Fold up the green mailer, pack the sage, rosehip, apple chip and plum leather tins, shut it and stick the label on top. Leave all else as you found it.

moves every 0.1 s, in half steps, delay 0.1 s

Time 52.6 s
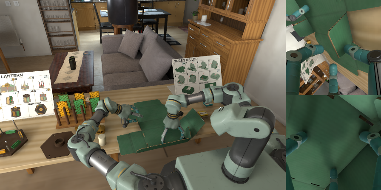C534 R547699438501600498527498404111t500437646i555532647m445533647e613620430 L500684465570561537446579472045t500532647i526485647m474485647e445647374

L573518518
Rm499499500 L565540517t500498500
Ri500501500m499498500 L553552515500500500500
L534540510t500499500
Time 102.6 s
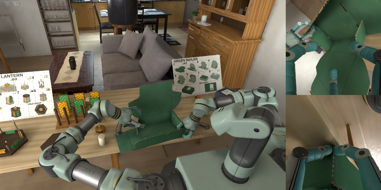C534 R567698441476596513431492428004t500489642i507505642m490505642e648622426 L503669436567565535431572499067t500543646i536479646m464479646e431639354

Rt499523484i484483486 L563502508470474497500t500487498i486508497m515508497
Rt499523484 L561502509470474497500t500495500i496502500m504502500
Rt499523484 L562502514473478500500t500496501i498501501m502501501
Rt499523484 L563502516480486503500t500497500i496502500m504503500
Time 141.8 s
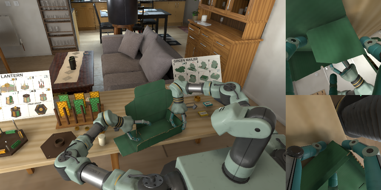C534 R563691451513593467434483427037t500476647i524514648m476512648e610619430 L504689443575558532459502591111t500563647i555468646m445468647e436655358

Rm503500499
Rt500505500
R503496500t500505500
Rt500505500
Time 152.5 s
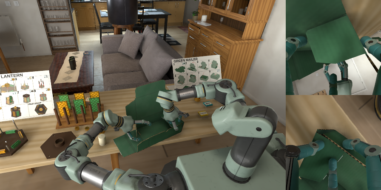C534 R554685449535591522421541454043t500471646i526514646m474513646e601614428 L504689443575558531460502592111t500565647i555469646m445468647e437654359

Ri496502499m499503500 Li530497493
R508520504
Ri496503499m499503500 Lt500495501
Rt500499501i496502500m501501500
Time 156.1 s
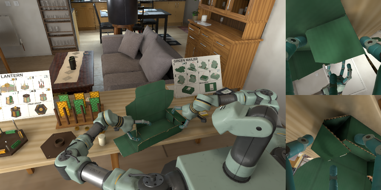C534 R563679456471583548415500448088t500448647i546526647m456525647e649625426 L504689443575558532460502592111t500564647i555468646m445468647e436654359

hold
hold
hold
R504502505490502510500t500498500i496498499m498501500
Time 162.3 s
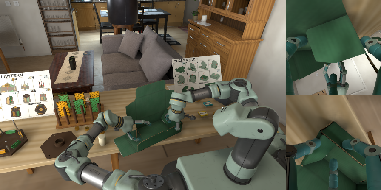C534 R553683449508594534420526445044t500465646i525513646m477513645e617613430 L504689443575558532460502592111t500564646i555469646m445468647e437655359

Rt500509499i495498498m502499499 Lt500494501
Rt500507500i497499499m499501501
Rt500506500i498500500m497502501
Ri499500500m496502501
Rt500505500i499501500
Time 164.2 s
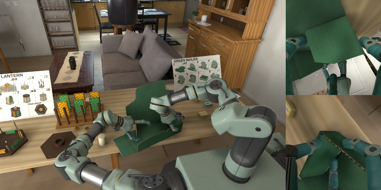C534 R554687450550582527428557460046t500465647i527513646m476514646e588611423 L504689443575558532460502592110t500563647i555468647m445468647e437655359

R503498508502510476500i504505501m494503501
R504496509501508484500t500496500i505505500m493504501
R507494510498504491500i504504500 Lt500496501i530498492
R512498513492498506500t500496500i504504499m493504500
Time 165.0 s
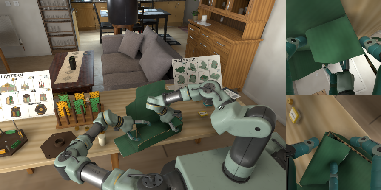C534 R556687453557579521431560460067t500460647i538522646m464521647e585612422 L504689443575558532460502592110t500563647i555468647m445468647e437654359

R511508502480494527500t500517495i479487494m521487493
R512508499479494525500t500524491i467481487m531482486
R512508499479494525500t500527488i465479482m531482483
R508510501479492523500i472483485m514491493
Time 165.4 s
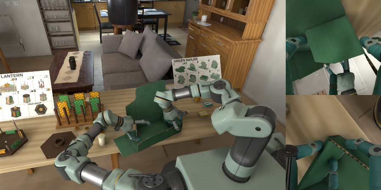C534 R558689453543589514425544451038t500471644i528516644m483510641e597613427 L504689443575558532460502592111t500563647i555468647m445468647e436654359

R506510501480490520500t500528488i471480483m503496502
R504512502479488515500t500525489i475480485m491502509
R503514500479486515500t500526488i474480483m493500507
R500518500478486514500t500521490i477482485m495498504
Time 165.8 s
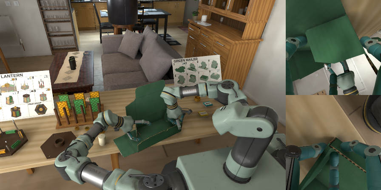C534 R560689453531595504423528443017t500478643i520512642m497503636e605615429 L504689443575558532460502591111t500564646i555468647m445468647e436655358

R500518500478486514500i475486486m512491490
R500520500478484514500t500518491i477487486
R500520500479486513500t500518492i479489488m510494491
R498520501484488509500t500516493i482489490m502497498 Lt500496501
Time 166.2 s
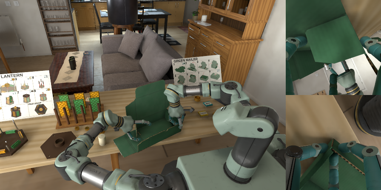C534 R560690452524597495426515434011t500480642i516510641m500502635e610617430 L504689443575558532460502591111t500564646i555468647m445468647e437655359

Ri484489491m499498500
Rt500515494m498498502
Rt500514494i485490492m498498502
Rt500511496i488492494m495500503
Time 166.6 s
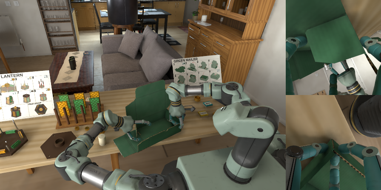C534 R561691452521597490429508430011t500481642i515510641m501502634e611619430 L504689443575558532460502591111t500564647i555468647m445468647e437655359

Rt500506499i494495498m491502505 Lt500495500
Rt500502501i499498501m487505507
R494512499t500499501i502501502m487505506
Rt500498501i503504503m491504504
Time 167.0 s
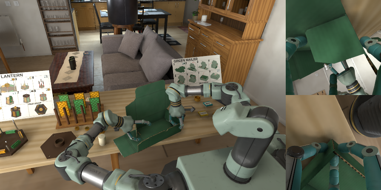C534 R561692452520597489429507430016t500480644i517509642m493506639e611619430 L504689443575558532460502591111t500564647i555468647m445468647e436655359

Rt500504500i496502501m502498500
Rt500509498i490498498m511493495
Rt500516494i482493492m518489489
Rt500514494m513492491
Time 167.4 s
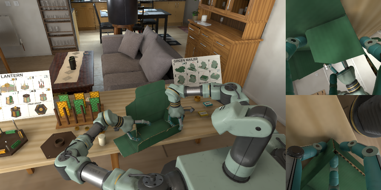C534 R560693452520597489429507430022t500478646i519511645m489508642e611620430 L504689443575558532460502591111t500563647i555468647m445468647e436654358

Rt500511496i488495495m502498499
Rt500507498i493498498m494500504
Rt500505499i496498499m495500503
R497496500t500501499i499499499m499500500
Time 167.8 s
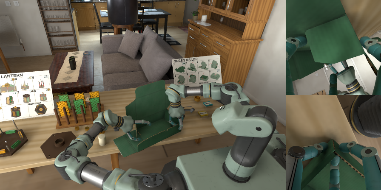C534 R560693452520597489429507430015t500480646i517511645m497505639e611620430 L504689443575558532460502591111t500563647i555468646m445468647e436654358

R496494501t500499499i500500499m503500497
Rt500498499i501501499m502500497
R498494501t500498500i502502500m499501499
hold
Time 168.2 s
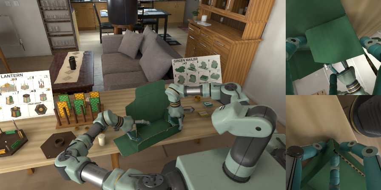C534 R560692452520597489429507429020t500477646i519512645m496506639e610619430 L504689443575558532460502591111t500563647i555468647m445468647e436654358

R501496502497498502500
R502502509487492512500t500500499i499500499 Lt500496501
R503508515475484521500i498500499
R506520515478478521500
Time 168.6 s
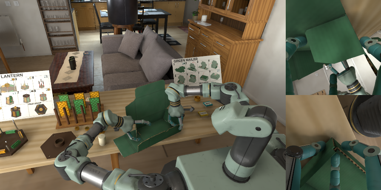C534 R560692453519597487430504428025t500475646i522514645m494508639e611620430 L504689443575558532460502591111t500563647i555468647m445468647e436654358

R508526511485480513500t500501500i497498500m489501507 Li529498492
R508522504495486506500t500509497i488491495m498496502 Lt500496500
R506512501t500516494i479486490m508491496
R506506498t500522489i469481480m523485483
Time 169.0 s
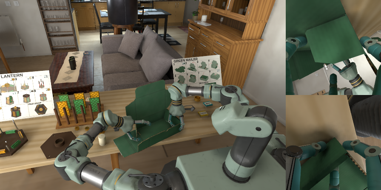C534 R560695454511597479439490421027t500478645i523515646m488509643e612624431 L504689443575558532460502591111t500564647i555468646m445468647e436655358

R506504498t500523487i467479476m524486480
R505504496t500524486i469479477m519488485
R506504498t500524486m515488488
R506504498i471479479m514488489
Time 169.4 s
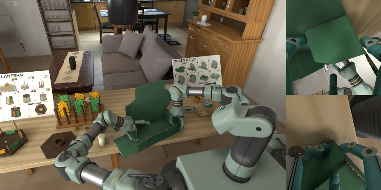C534 R561696454511597479440490421011t500483643i516512643m499504638e613624431 L504689443575558532459502591111t500564647i555468646m445468647e436655358

R506504498m513487488
R506504498i472478478 Li530499493
R506504498
R508504497
Ri474478478m513486487 Lt500495501i530498492
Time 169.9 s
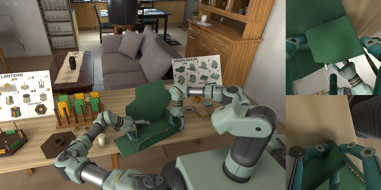C534 R561696454511597479440490421010t500483643i515511643m499504639e614624431 L504689443575558532459502591111t500564647i555468647m445468647e436655358

hold
hold
Rt500524485i476478479
Lt500495500
Rt500525485i476477479m512486488
Li531499492
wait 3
R506508498t500522487i479478481m509487491
R506510498t500516491i486481488m501490497 Lt500494501
R506512498t500512494i492484492m495493501 Li531498491
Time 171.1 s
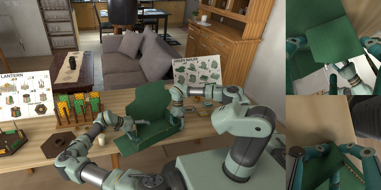C534 R561696453511597479440490421010t500483643i514511643m499504639e614624431 L504689443575558532460502591111t500564646i555468647m445468647e436655358

R507514500t500509496i496486495m491496503
R504514499t500507497i497492497m490496504
R504514499t500504499i497498499m493496502
R502514499t500502500i498501500m498496500
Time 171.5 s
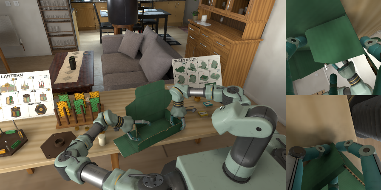C534 R562697454511597479440490421012t500485642i517504643m490504643e615625431 L504689443575558532459502591111t500564647i555468646m445468647e436655358

R500514497t500501500i498502501m501497499
Ri499503501m501498499
Rt500503500i498501500m502497499
Rt500503500i498501500
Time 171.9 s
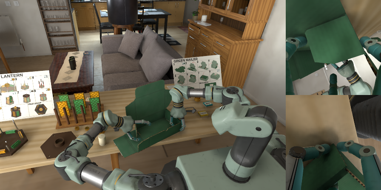C534 R562698454511597479440490421013t500485643i517507644m490504643e615625431 L504689443575558532459502591111t500564647i555468646m445468647e436655358

Rt500502500
hold
Ri497500500m502497500 Lt500495500
Li531499492
Ri497501500m502497499
hold
Ri498501500m502498499
R502500499t500501500i499500500m501499500
R502498499t500499500i501500500m499500500
Rt500498500i502500500m498501500
R500496497502500499500t500496500i503501500m497501500
R498486497514506499500i503501500m497501500
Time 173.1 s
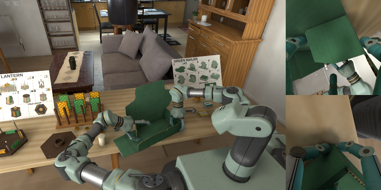C534 R562698454511597479440490421015t500483644i517508645m490505644e615625431 L504689443575558532459502591111t500564646i555468646m445468647e436655358

R493474498528512502500t500497500m497501500
R490462497536522501500t500495501i504503500m490506501 Lt500495501
R489458495536528501500t500494502i504504501m490507502
R492454496534532502500t500492502i506505501m489507502
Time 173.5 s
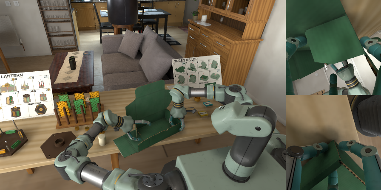C534 R561695454510599491435500424024t500479644i521510646m485507644e618622431 L504689443575558532460502591111t500564646i555468646m445468647e436655358

R492456496534530500500t500494502i504505501m493505502
R495460496536522496500t500495501i504505500m495504501
R494468495539512489500t500496501i503504500m496503501
R492472493543506484500t500497500i502503499m497502500
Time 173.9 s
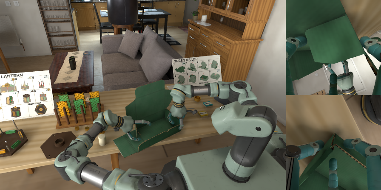C534 R559688454511599510423515438045t500471646i528516647m475514646e620616430 L504689443575558532459502591111t500564647i555468646m445468647e436655358

R488476491541502482500t500498500
R482480486541500485500
R476482481536496488500t500499500i498500499
R476492481518498501500i497499499
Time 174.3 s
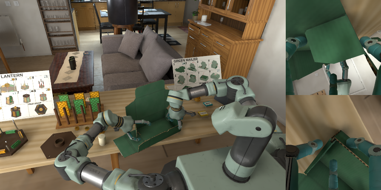C534 R558684453521592533424536446052t500468647i532519647m472516647e613609428 L504689443575558532459502591111t500564647i555468647m445468647e436655358

R483498487498500511500i496499500
R492504496488502514500i495498500
hold
Ri495499500
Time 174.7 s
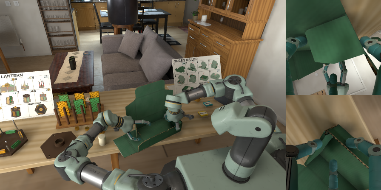C534 R554683450518591538424537447052t500467647i531517647m472516646e611609428 L504689443575558532459502591111t500564647i555468647m445468647e436655358

hold
hold
hold
R502506499498502507500i497501499
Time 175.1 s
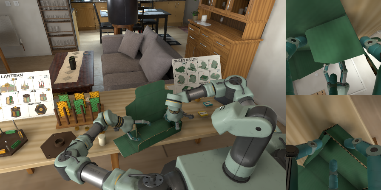C534 R554683450517592537423535447050t500467647i529516647m472516646e611609428 L504689443575558532459502591111t500564647i555468647m445468647e436655358

R500512500495504514500
R501516502492502516500i497502499 Li531500491
R501520502492500513500
R503528500491498512500
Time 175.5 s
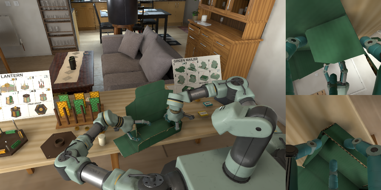C534 R553683450512593535421530447051t500465646i529516646m472516646e614611429 L504689443575558532459502591111t500564647i555468647m445468647e436655358

R501534502491498512500t500501500i497501500m501499500 Lt500494500
R504534502490498510500t500506499i493497498m506496498 Li531498492
Ri492496498m507496498 Lt500493500
R505534504i493497498
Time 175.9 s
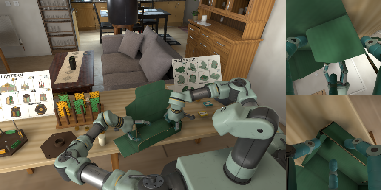C534 R553683450508594534420526446051t500463645i528516646m473515646e617613430 L504689443575557532459502591111t500565646i555469646m445468647e437655359

hold
hold
R506536501488490507500 Lt500493501
R507540500486482508500 Lt500492501i531497492
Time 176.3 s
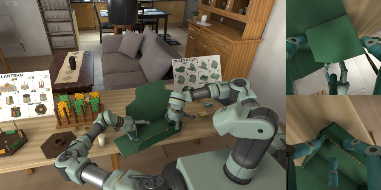C534 R553684450508594533420526446045t500464645i526514646m478512645e617613430 L504689443575557532460502591111t500565646i555469646m445468647e437655359

R507544500483482510500
R504548502484488512500
hold
hold
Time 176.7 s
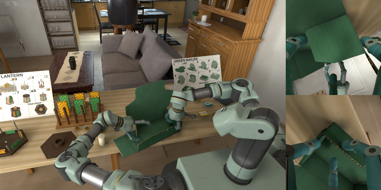C534 R554684450505595531424524440043t500464644i523514645m478512645e619613430 L504689443575558532459502591111t500565646i555469647m445468647e437655359

Lt500491501i530496491
hold
R502548503487496509500
hold
hold
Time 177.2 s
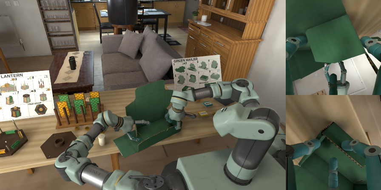C534 R554684450505595531424523440043t500463644i523513645m478512645e619614430 L504689443575557532459502591111t500565647i555469646m445468647e437655359

R502530503496502498500 Li530496491
R502512503508508487500 Lt500491500i530495491
R504500505516510478500
R508492507521508477500
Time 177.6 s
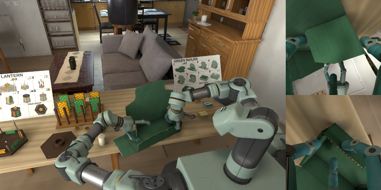C534 R554684450512593535424531443042t500465645i523514645m478512645e616612429 L504689444575557532459502591110t500563647i555467646m445468647e437655359

R519492516507508482500t500506500i497498500m501499500 Lt500493501
R529500523489510488500i496497499 Li531498492
R529506526472510498500t500501500i497498499m499501500 Lt500494501i531499492
R521512522462504508500t500498501i501500500m496503501
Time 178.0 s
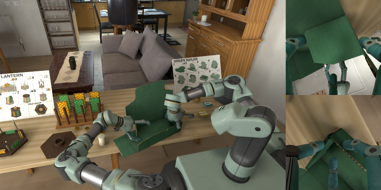C534 R557683453524591535425540448038t500472645i525515646m479512645e610608428 L504689444575557532459502591110t500562647i555467646m445468647e436655359

R512512516457500516500t500496501i503502501m493504502
R508514514454498519500t500497501i502501501 Lt500494501
R505514511455498520500m497502501 Li531499493
R504516509454498519500m501500500 Lt500495501i531500493
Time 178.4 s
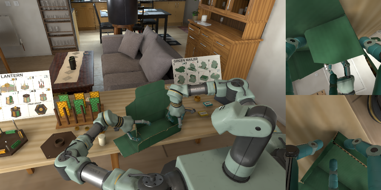C534 R559686455516598511422519441047t500468646i528516646m473515646e615613430 L504689444575557532459502591110t500562647i555467646m445468647e436655358

R507524510457496512500t500504499i495497499m505497499 Lt500495500
R509534508458494504500t500507498i490495497m509494497
R509544508461492494500t500510497i486492495m513492495
R508546507466490490500t500505499i490495497m507496498 Lt500495500
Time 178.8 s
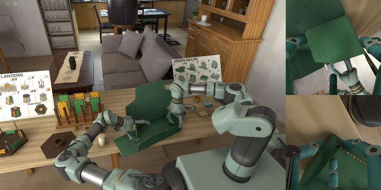C534 R560691455511598483423497436034t500475645i526514646m481510644e613621431 L504689443575558532459502591111t500563647i555468647m445468647e436654358

R506534505478492491500t500504499i488494496m506497498
R507518502t500500499i492497498m500501500 Li531499491
R507508500t500502499i490496496m502499499
R507504500t500499500i493497497m499501500
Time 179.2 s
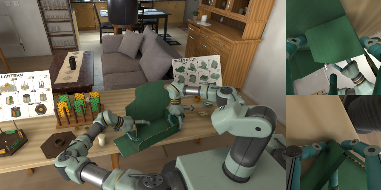C534 R560695455515595473425493434028t500478643i523512645m485509642e607625430 L504689443575558532459502591111t500564646i555468647m445468647e436655358

R507504500t500501500i491496497m501499499
R507502500t500502500i491495497m502499499
Rt500506499i488493496m506497498
Rm505497499
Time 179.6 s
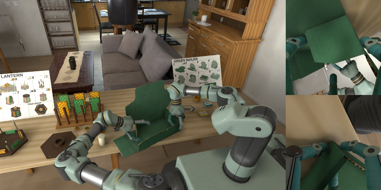C534 R561696455515595473425493434023t500479643i520512644m487508642e608625430 L504689443575558532459502591111t500564646i555468647m445468647e436655358

Rt500505499i489494496m505497499 Lt500494501
Rt500504499i490494496m504497499 Li532499491
Rt500504499i490495497m504497499
Rt500505499i490494497 Li532499490
Ri489494496m504497498
hold
Rt500505498
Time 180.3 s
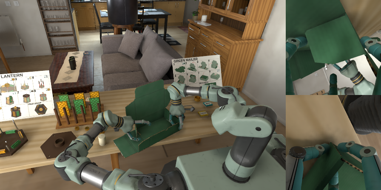C534 R561696455515595473425493434014t500484644i516509644m491506642e609625430 L504689443575557533459502591111t500564647i555468646m445468647e436655358

hold
Lt500493501i532499491
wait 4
Li533499491
hold
Lt500492501
hold
hold
R504500502t500512494i480489488m512491492 Li533500491
R505500504t500521487i470483477m523485481
Rt500522486i469482475m523485480
Rt500523486i468481475m519485483
Rm514484485
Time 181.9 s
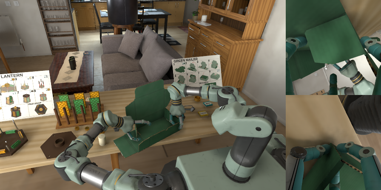C534 R562696455515595473426493434008t500486643i514508644m499506639e609625430 L504689444575557533459502591111t500564647i555468646m445468647e436655358

Rm514483485
Ri469481474
Li533500492
hold
Rm513482485
Li533500491
hold
Rt501523486m513481486 Lt500491500
Rt501518490i476484482m512488490 Li533500490
Rt500506497i491494495m503495497
Rt500499500i500501500m499500500
Rt500498500i501501500m498501500
Rt500497500i501501500m497501500
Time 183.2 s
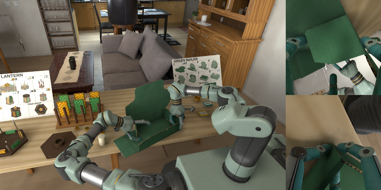C534 R562696455515595473425493434011t500485643i516509645m498507640e609625431 L504689444575557532459503591111t500564646i555468647m445468647e436655358

Rt500498500m498500500
R503500500t500499500 Li534500490
R503500500500500500500t500501500i499499499m498499500
Lt500492501
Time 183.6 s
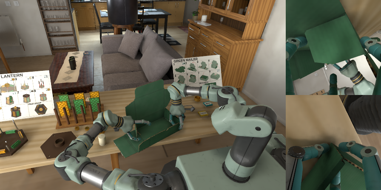C534 R562696456515595474425494434015t500483643i518510645m497509640e609625431 L504689444575557532459503591111t500564646i555468647m445468647e436655358

Ri498499499m498498500
Ri497499499
Ri497499498 Lt500491501
Ri496498498m499498500 Li534500489
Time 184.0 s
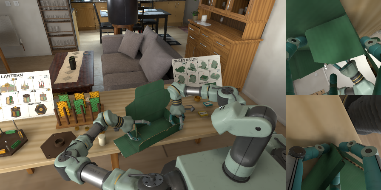C534 R562696456515595474425493434015t500484643i518510645m495508640e609625431 L504689444575557532459503591111t500564646i555468647m445468647e436655358

hold
R503494500503500500500t500499500i497499498m498498500
R502466499518504507500
R500432497533508518500t500499500m498499500
R500402497543514528500t500499500m498499500
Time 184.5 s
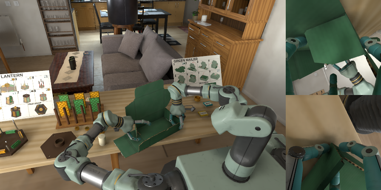C534 R562694456513597478425495434016t500483643i518510644m494508640e610624431 L504689444575557533459503591111t500564647i555468646m445468647e436655358

R498394501542518536500t500497500i498500499m495501501
R485412521532518536500t500494502i500501500m487503504
R470436544522514533500t500494502i502502501m484504505
R456464565513510528500t500495502i504502502m489504504 Lt500491501
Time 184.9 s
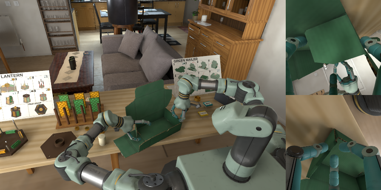C534 R560679458493600500420495440024t500478644i518511644m485510643e628616430 L505689444575557533459502591111t500564647i555468646m445468647e436655358

R450486574508508524500t500496502i504502503
R454518566504504519500m499502501
R463546552502502513500i501501501m499501501 Li533500491
R479576533
